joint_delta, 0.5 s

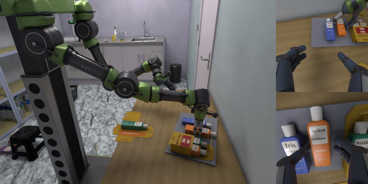R joints -5 52 30 39 -70 102, 756 -96 836, 0 0 -100, -29 -96 0, 60, tips 0 -39 145, 12 39 146, -12 39 146. L joints -1 12 109 52 -99 71, 611 95 952, 57 -25 -78, -41 -91 0, 84, tips 0 51 145, 12 -50 147, -12 -50 147. Torso joints 601. Base. Camera 559 -886 1435, -14 89 -43, 99 13 -5

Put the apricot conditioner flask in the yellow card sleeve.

R499505479504514489502t500498501i500501500m500501500 L501501498500500499484t500494500i500504500m500504500 B500500500
